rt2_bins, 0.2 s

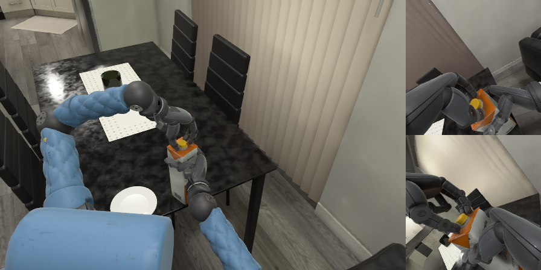R 460 412 926, -36 92 -14, 93 36 -2, 52, tips 14 12 125, 27 80 124, 6 81 124, -16 87 121. L 469 393 988, 0 0 -100, -98 -20 0, 28, tips 24 -25 123, 26 -72 125, 6 -68 123, -13 -42 57. Camera 213 -240 1578, 35 68 -64, 89 -46 -1

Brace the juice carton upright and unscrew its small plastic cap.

0 128 128 128 128 128 128 157 128 128 128 128 128 128 128 128 128 128 128 128 128 128 128 128 128 83 150 124 130 128 128 128 128 128 128 128 128 129 131
